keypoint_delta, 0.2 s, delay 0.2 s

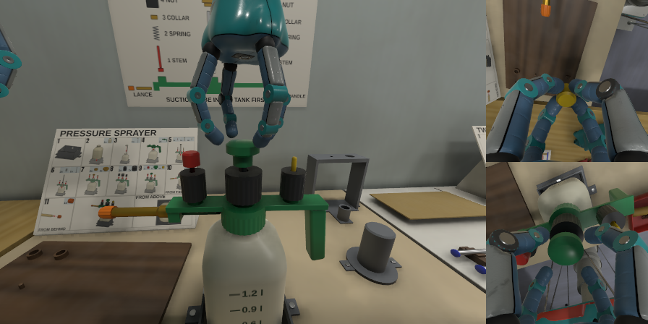R 2 25 197, 0 100 0, 48 0 -88, 51, tips 0 -33 123, 32 0 123, 0 32 123, -32 0 123. L -237 -9 141, 0 100 -1, 84 0 -54, 14, tips 0 12 123, 13 0 122, 0 -15 122, -14 0 122. Base. Head -2 17. Camera 322, 0 30 96, 100 0 0

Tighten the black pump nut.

R562477513508500508491500491t500499500i500500500m500500500r500500500 L571503516484500503516500498t498486492i483495490m494522487r522495487 B500500500 E500500
